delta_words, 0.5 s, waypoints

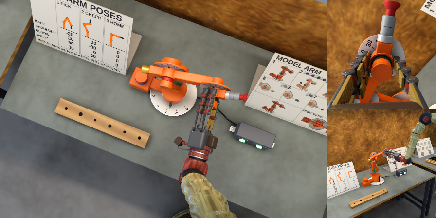R 160 1086 224, 26 0 97, 52 84 -14, 45. Base. Camera 1417, 0 99 17, 100 0 0

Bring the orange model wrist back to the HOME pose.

R right 12 down 14 near 26 tipaway 6 cw 7 tipleft 16 close 11 B500500500
